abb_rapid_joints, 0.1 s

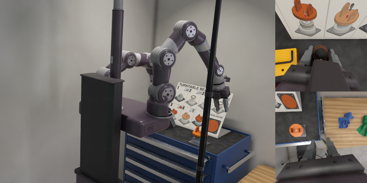R joints 23 -3 31 112 0 21 150, 406 -336 260, 31 -13 -94, 9 -98 16, 36. L joints -10 53 30 83 -1 -21 1, 572 93 19, 57 -11 -82, -19 -98 0, 56. Torso joints 910. Base. Camera -1048 -1006 701, 73 64 -24, 67 -74 6
T_ROB_R: MoveAbsJ [23.1,-2.8,30.9,111.5,0.4,20.7,149.7], vmax, fine, tool0;
T_ROB_R: g_MoveTo 36.2;
T_ROB_L: MoveAbsJ [-10.4,52.6,30.0,82.8,-1.3,-20.8,0.7], vmax, fine, tool0;
T_ROB_L: g_MoveTo 56.0;
Set_torso [909.9];
Set_base [0.0,0.0,0.0];

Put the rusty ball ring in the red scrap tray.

T_ROB_R: MoveAbsJ [23.1,-2.8,30.9,111.6,0.5,20.7,149.6], vmax, fine, tool0;
T_ROB_L: MoveAbsJ [-10.5,50.9,30.0,84.0,-1.2,-20.2,0.7], vmax, fine, tool0;
T_ROB_L: g_MoveTo 52.1;
